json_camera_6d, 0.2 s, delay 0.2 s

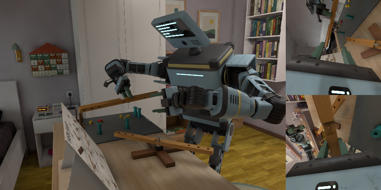R -75 19 1177, 46 77 -44, -37 62 70, 32. L 49 35 918, -69 12 72, 20 98 4, 56. Base. Camera 482, -3 -98 -22
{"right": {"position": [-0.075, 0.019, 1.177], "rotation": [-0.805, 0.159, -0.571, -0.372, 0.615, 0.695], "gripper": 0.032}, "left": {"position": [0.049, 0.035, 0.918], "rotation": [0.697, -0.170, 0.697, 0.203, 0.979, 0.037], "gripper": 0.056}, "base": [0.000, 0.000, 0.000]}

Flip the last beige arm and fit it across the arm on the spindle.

{"right": {"position": [-0.028, 0.007, 1.126], "rotation": [-0.769, 0.166, -0.618, -0.234, 0.826, 0.512], "gripper": 0.023}, "left": {"position": [0.042, 0.036, 0.922], "rotation": [0.694, -0.170, 0.700, 0.198, 0.979, 0.042], "gripper": 0.056}, "base": [0.000, 0.000, 0.000]}
